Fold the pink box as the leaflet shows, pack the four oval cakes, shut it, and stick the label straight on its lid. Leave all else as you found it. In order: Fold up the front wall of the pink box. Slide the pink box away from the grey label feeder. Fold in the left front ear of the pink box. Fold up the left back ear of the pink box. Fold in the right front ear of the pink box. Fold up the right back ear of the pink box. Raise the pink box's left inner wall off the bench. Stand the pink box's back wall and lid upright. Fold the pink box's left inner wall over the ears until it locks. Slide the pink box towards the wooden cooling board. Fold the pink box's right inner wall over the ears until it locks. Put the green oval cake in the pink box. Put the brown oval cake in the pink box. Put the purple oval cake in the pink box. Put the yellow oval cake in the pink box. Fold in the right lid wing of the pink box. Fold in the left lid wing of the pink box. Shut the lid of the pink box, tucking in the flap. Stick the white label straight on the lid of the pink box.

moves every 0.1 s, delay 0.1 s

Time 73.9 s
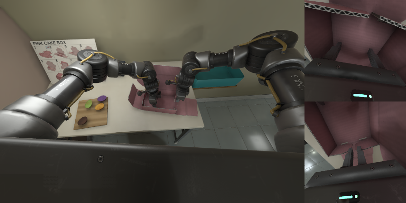C560 R545657347501600502516498599013e594557332 L510671349517599498514500599080e446576337 E503560

hold
R501511503501500500500
R501511503504500500500 L499511501501501500470
R501511503505500500500 L499495500505508500500
R501511503504500500500e500503500 L499474499510517501500
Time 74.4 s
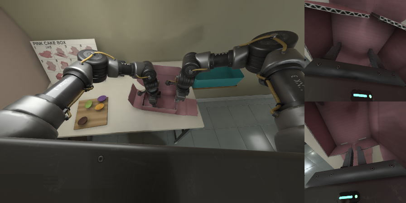C560 R544657347501600506516494599013e595557331 L510671348517599498516499599080e445575337 E503560

R501510502503500499500 L500456500513522502500
L499449499513523503500
L496448499512523503500e496452506
L490450501512523504500
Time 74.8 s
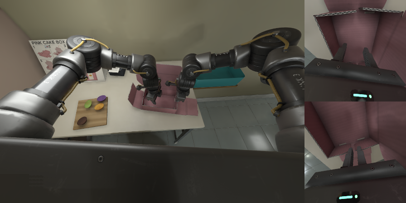C560 R545656347502599511516489598013e594555331 L509652347515598511545483588050e443558340 E503560

L474460504512523506500
L457472507512522506500
L447480510512522507500
L445486511511522508500
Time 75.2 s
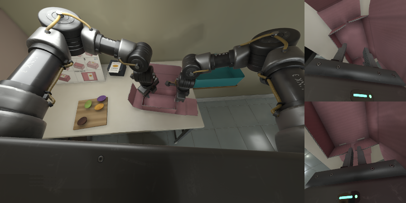C560 R544656347502599511516489598013e594555331 L496636348514596525572473564050e429544339 E503560

R500511500498500501500 L445495515511522509500
L447503520511521509500e453498490
L450510524511521510500e455503488
L451513525512521511500
